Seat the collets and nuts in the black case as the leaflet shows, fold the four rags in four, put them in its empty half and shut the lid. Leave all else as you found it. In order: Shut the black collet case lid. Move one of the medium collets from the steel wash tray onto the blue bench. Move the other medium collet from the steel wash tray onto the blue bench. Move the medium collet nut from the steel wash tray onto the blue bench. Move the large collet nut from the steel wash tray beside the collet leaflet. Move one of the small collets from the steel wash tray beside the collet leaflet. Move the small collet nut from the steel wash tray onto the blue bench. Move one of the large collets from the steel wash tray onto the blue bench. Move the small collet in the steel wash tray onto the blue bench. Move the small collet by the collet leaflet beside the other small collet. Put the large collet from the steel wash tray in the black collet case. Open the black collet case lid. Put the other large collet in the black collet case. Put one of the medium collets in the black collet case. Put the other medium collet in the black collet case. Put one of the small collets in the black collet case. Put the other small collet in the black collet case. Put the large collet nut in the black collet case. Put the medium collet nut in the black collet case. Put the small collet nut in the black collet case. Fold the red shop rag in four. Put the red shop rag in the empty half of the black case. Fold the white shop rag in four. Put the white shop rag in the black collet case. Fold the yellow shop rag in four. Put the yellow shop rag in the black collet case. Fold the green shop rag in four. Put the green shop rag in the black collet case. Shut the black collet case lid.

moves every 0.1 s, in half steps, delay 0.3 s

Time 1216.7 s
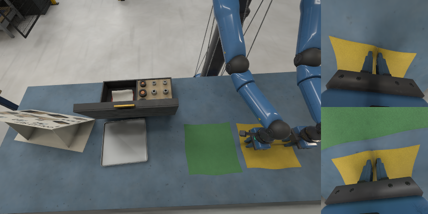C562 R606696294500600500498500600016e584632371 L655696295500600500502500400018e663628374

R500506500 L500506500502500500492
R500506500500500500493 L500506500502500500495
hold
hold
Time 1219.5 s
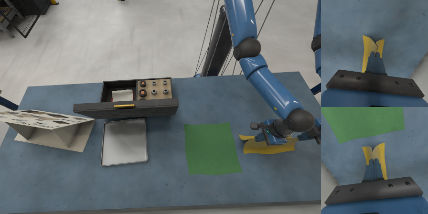C562 R606670294500600501498499600002e583607371 L655669295500600500502500400002e663603374

R500466502e500464502 L500466500e500464500
R500472502e500464502 L500472502e500464500
R500484500e500472500 L500486502e500472500
Re500488500 L500496500e500488500
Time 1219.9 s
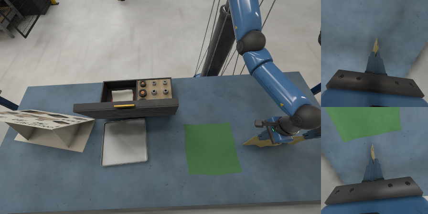C562 R606661294500600501498499600002e583599371 L655661295500600500502500400002e663595374

R500500500 Le502500502
hold
hold
hold
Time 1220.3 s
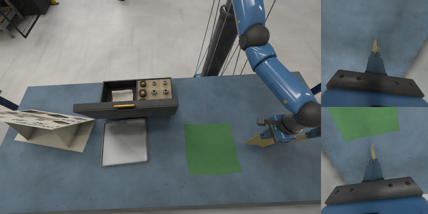C562 R606660294500600501498499600002e583596371 L655660295500600500502500400002e663591374

hold
hold
R500500504 L500498502498502500500
R501500518496506500500 L497500510494512502500
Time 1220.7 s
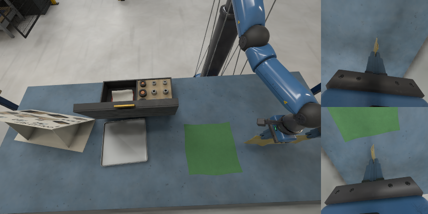C562 R606660294500600501498499600002e584596371 L655660295500600500502500400002e663591374

R503500534494514502500 L492500521490522501500
R504498552492520501500 L492500527490524501500
R503496562490522501500 L492498529488526501500
R502500568488524501500 L492498529488526501500
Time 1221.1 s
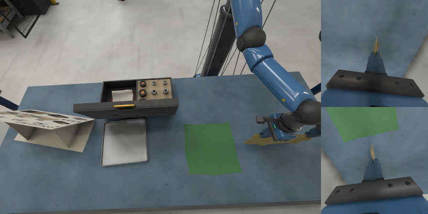C562 R606661298500600498504502600002e583603376 L654660297499600496493496400002e663599379

R502500568488526501500 L492500527488526501500
R503500566490526501500 L490500525490526503500
R503502564490526503500 L490500525490524503500
R505502567490524503500 L492500523488526501500
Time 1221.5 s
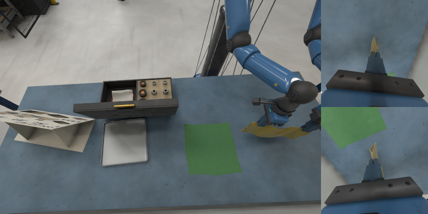C562 R607660312498599489522511597002e581617393 L652660303497599487474487404002e663610390

R505500567490524501500 L492500525488526501500
R503498566488526501500 L492500525488526501500
R503500566488526501500 L492504523488524503500
R503508560490522503500 L494514522492518505500
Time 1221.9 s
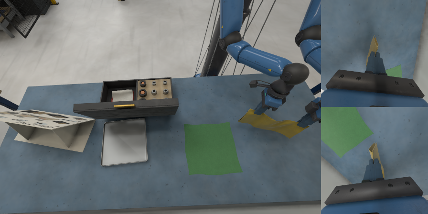C562 R608660327494598481540519590002e579625408 L650660309492598480456478413002e664617399

R504516552492518505500 L501524518493510509500
R505524535495512510500 L505528514495506510500
R509530519497504512500 L507526513497502508500
R509528513497502508500 L511522513498500506500
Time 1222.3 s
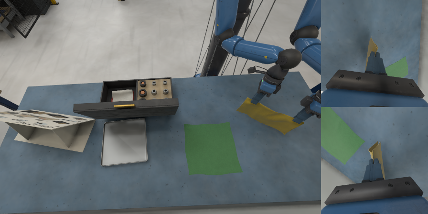C562 R608662341488596474554528579002e576630420 L649663314485595474446470422003e666622407

R511524517498500504500 L515522517496500504500
R516524525496500504500 L518526528496500502500
R519526532496500504500 L521528534496500502500
R523534538496500502500 L527534538496500504500
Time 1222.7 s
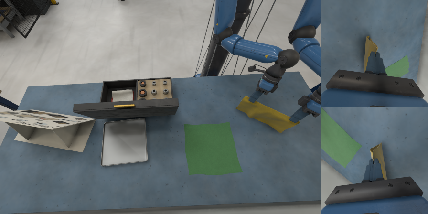C562 R610668344481594473554533577002e576631424 L651669317480594472446466423003e668625413

R529540540496500502500 L529540538496500504500
R529544540496500504500 L529544538496500502500
R527546540 L527544538496500502500
R527544540498500502500 L525542536496500502500
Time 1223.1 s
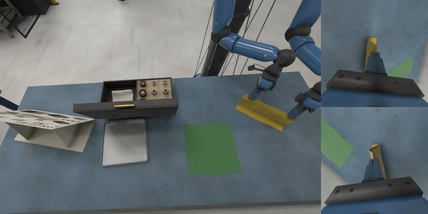C562 R616676352479593469553537576002e575632429 L657676325478592469447462424003e670629423

R527542540496500502500 L525540536496500502500
R523538536496500502500 L523536532
R519532532498500502500 L518530528498500502500
R516524523 L514522521
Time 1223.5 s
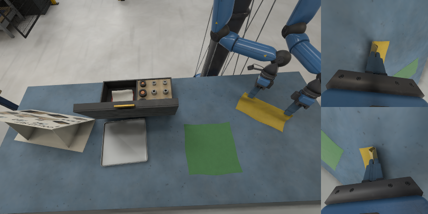C562 R622686361477591467552541575002e574632432 L663686333476591466448459425003e671632433

R511518517 L511516515
R505508508500500500500 L505508506498500500500
hold
hold
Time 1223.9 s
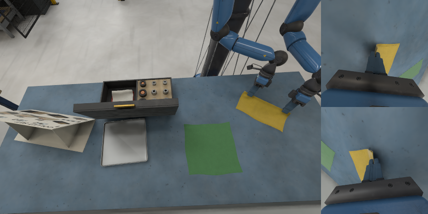C562 R626691367476591465552542574002e575632433 L666691338475591466448458426003e672633438

hold
R500500500500500500518 L500498500500500500518
hold
hold
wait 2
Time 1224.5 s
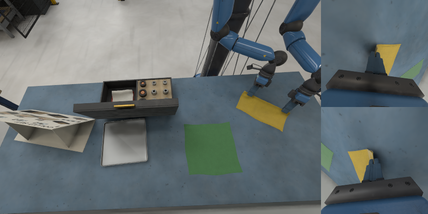C562 R626692367476591465552542574005e575632433 L666692339475590465448457426003e672633438

hold
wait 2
R507486511 L507488511502500500500
R513474517502498498504 L514476521504498498503
R510474503508488499500 L512474523508490499500
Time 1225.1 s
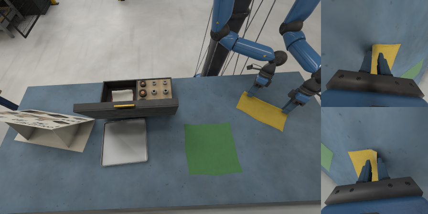C562 R626692367476591465552542574020e575632433 L666692339475590465448457426021e672633438

R501476484512476499508 L504476522512480501508
R494478471514470499500 L499480518514474501500
R491482463516468499513 L495482514516470501512
R491484459516468499500 L495482514516468501500
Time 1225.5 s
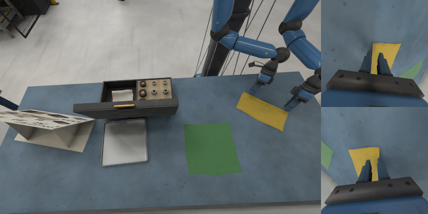C562 R628687368479592467547539579020e575632433 L668687343478592468452461421021e671633441

R491484461514468499505 L495482514516468501505
R491482463514468499500 L493484515518470501500
R489482463516468499504 L493482515518470501505
R489482463516468499500 L493484515516468503500
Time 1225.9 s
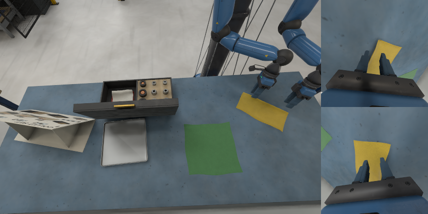C562 R626683360487596475526528592038e576632429 L667683346484595474473470409037e671633441

R491484465514468499504 L493486513516468503504
R495488465512468497500 L489488511516468501500
R501494468512468497504 L485492511514468501504
R506500472510466497500 L483498511510468501500
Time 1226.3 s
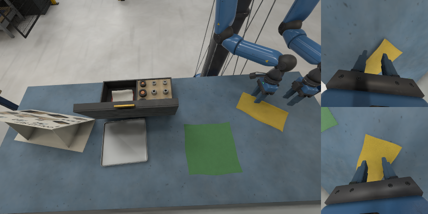C562 R624679351494599485499515599046e578630422 L666679350487598484500484401047e671633438

R510502477508466497503 L481502509506466500503
R510506479506466495500 L477506508504464500500
R510506479506466495504 L477508508506466500504
R512506477506466495500 L477508506506466500500
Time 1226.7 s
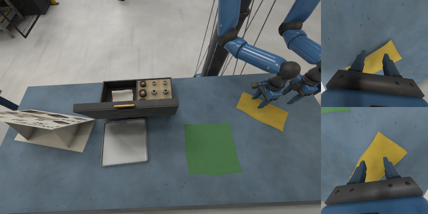C562 R624678345499600492476507597053e581628415 L663678352490599489522491403053e670633438

R512508477506466495504 L476508504506464500503
R512508477508466497500 L475508506506466500500
R512506477508466497503 L475508506506466498504
R510506479506466495500 L477508506506464498500
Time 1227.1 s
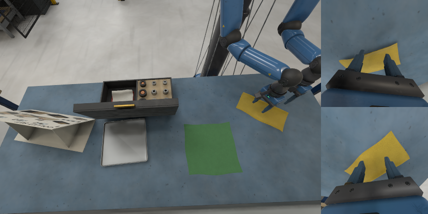C562 R627680340504600498452504588061e583625408 L657680353493599490548495412060e669633437

R510506479506466495504 L477506506504466500504
R512506479506466495500 L475506508504466500500
R512506481506468495500 L477508506506468500500
R505502488504480498500 L486504503504480500500
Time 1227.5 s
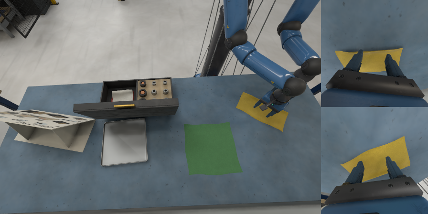C562 R629682335507600506430501572068e586620400 L652682355496600494570498428068e668632437

hold
R500500500 L500500502
hold
hold
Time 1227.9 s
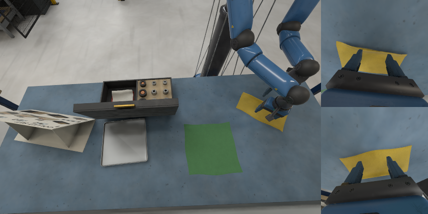C562 R631683331508599511418500557068e588616394 L648683355497600496582500443069e667632436

R500498500
R502506500498500500500 L498506496498500502500
R506520504496498504500 L495518492492498505500
R507530509494498505497 L491528487487498507497
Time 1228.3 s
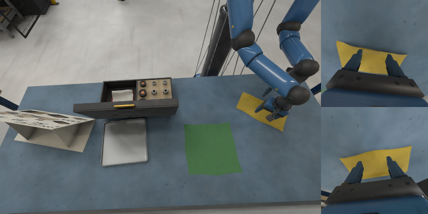C562 R631683331508599511418500557068e588616395 L648683356497600496582500443069e667632436

R509536511489498507500 L491534485487498509500
R507538511492498505500 L493534487489498509500
R503534506496500502500 L497532494494500503500
R502526502 L496526498
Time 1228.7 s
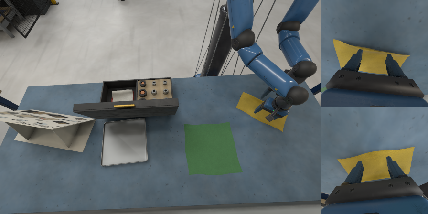C562 R632689333504600506417500556068e590617397 L646689353492599488583500444069e668633438

R502520500 L496518498
R500512500 L500512500
hold
hold
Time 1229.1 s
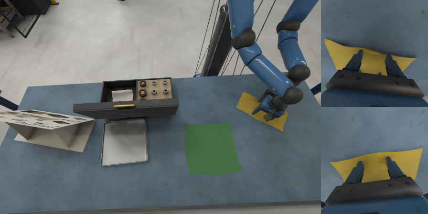C562 R633695333503600504417500556065e591617397 L646694352490599486583500444066e668633439

L500502500
hold
R500504502500500500490 L500502500500500500490
R500504502500500500490 L500502500500500500490
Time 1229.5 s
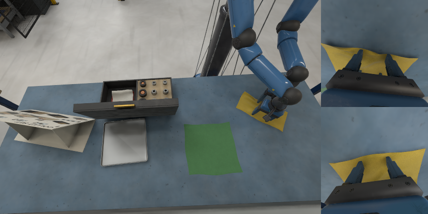C562 R633695333503600504417500556065e591617397 L646695352490598485583500444065e668633439

R500504500502500500490 L500502500500500500490
hold
R498504500500500500503 L500502500500500500503
hold
hold
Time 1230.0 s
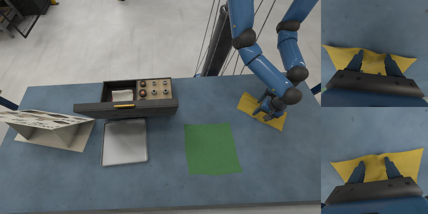C562 R633695333503600504417500556055e591616396 L646695352490598485583500444056e668633439

R500504502500500500490 L500502500500500500495
R500504500500500500490
R498504500502500500490 L502502500500500500490
L502502500500500500490
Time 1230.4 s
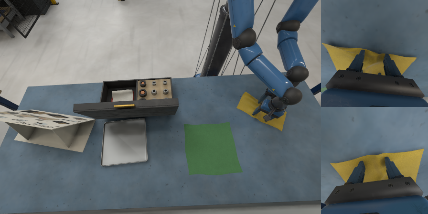C562 R633695333503600504417500556058e591617397 L646695352490598485583500444059e668633439

L500502500500500498490
L500502500500500498503
R500504502500500500503
R500504502500500500494 L500502500500500500490
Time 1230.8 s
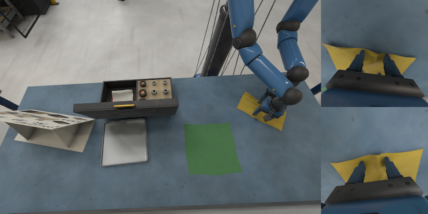C562 R633695333503600504417500556049e591617396 L646695352490598485583500444049e668633439

R498504500500500500490 L500502500500500500490
R498504500502500500490 L500502500500500500490
hold
R500504502500500500503 L500502498500500500503
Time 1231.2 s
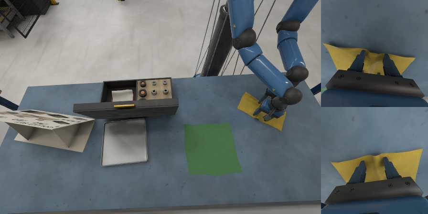C562 R633695333503600504417500556052e591617397 L646695352490598485583500444052e668633439

R500504502500500500494 L500502498500500500494
R498504500500500500490
R498504500502500500490
R498504500502500500490
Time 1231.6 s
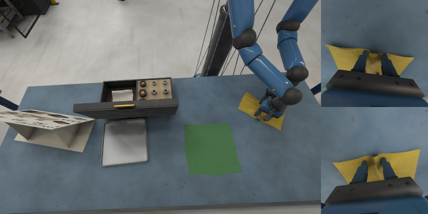C562 R633695333503600504417500556045e591617397 L646695352490598485583500444042e668633439

hold
hold
R500504502500500500494 L502502500500500500492
hold
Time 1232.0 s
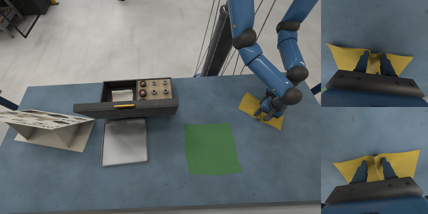C562 R633695333503600504417500556035e591616396 L646695352490598485583500444036e668633439

L500502500500500500503
hold
R498504500502500500492 L500502500500500500493
L500502500500500500490
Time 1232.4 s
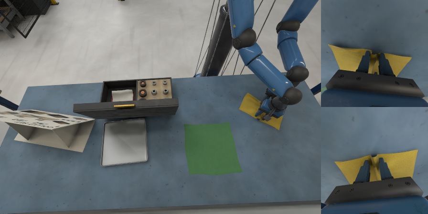C562 R633695333503600504417500556029e591617397 L646695352490598485583500444028e668633439

L500502500500500498490
L500502500500500498490
L500502500502500500490
L500502500502500500504
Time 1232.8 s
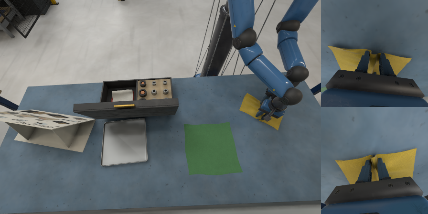C562 R633695333503600504417500556022e591616396 L646695352490598485583500444031e668633439

R500504502500500500503 L500502500500500500500
R498504502500500500493 L500502500500500500490
L500502500500500500490
L500502500500500500490
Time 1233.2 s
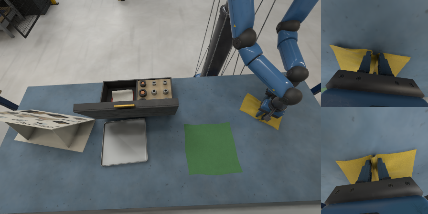C562 R633695333503600504417500556022e591617397 L646695352490598486583500444024e668633439

R498504500500500500504
hold
hold
R500504500502500500492 L502502500500500500493
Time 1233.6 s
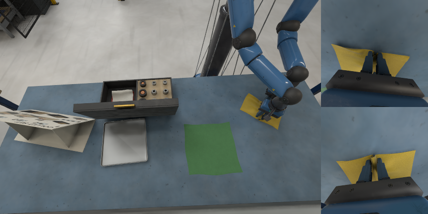C562 R633695333503600504417500556016e591617397 L646695352490598485583500444015e668633439

R500504500502500500492 L500502500500500500493
R498504500500500500492 L500502500500500500493
R498504500500500500493
hold
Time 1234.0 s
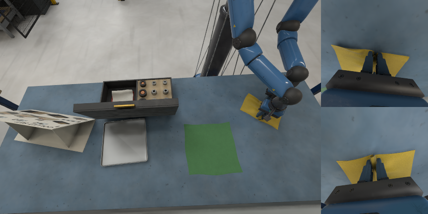C562 R633695333503600504417500556014e591616396 L646695352490598485583500444015e668633439

hold
L500502500502500500495
hold
hold
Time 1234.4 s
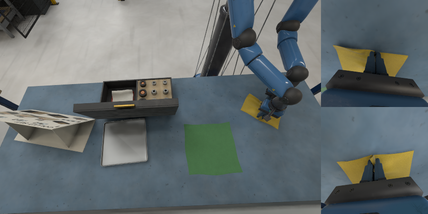C562 R633695333503600504417500556008e591617397 L646695352490598485583500444005e668633439

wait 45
R500490500 L502486500
R500472500 L502468500
R498460500 L500460498
R498458502500500500495 L498458500
